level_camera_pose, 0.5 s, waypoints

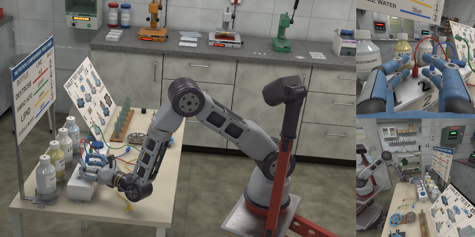R -284 924 1536, -83 -5 56, 56 -9 82, 26, tips 19 -21 146, 18 21 147, -18 21 146, -18 -22 147. Base. Camera 1025, 3 42 91, 100 -7 0
R429731634417495556556491582026t500500500i500500500m500500500r500500500 B500500500

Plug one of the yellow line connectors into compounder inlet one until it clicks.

R445723624438540567577512563027
